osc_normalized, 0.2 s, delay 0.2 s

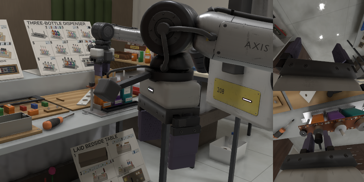R 352 -532 166, 0 0 -100, -91 -42 0, 29. L 506 347 214, 0 0 -100, 0 -100 0, 94. Base. Camera 719 740 400, -37 -90 -23, -93 38 4

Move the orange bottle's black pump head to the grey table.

[0.000, 0.000, 0.000, 0.000, 0.000, 0.000, 1.00, 0.000, 0.000, 0.000, 0.000, 0.000, 0.000, -1.00, 0.000, 0.000, 0.000]
